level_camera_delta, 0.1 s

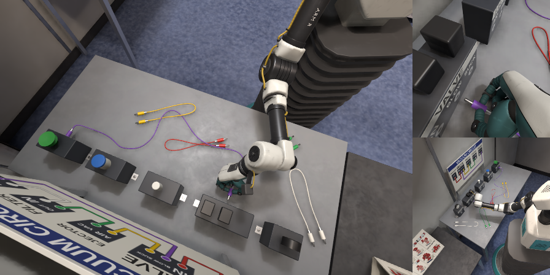R 90 690 53, 16 85 -50, -89 34 30, 2, tips 19 34 106, 19 57 108, 7 45 63, -11 43 56, -22 42 51. Base. Camera 718, 0 94 35, 100 0 0

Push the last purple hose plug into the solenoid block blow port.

R498498495507496497498t500505497i501494496m500500500r500500500l500500500 B500500500
